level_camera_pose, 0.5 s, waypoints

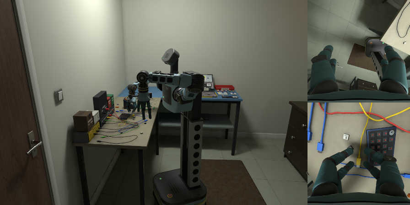R -225 729 1966, -5 99 -16, -96 -1 27, 23, tips 19 -19 131, 19 19 131, -19 19 131, -19 -20 131. L -64 467 1211, 0 100 0, -30 0 95, 112, tips 19 66 131, 19 -66 131, -19 -66 131, -19 66 131. Base. Camera 1600, 0 31 95, 100 1 0
R444682741495599484404499527023t500500500i500500500m500500500r500500500 L484617553500600500470500595112t500500500i500500500m500500500r500500500 B500500500

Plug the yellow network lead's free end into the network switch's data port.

R446686745493598481406500534023m500499500r500501500
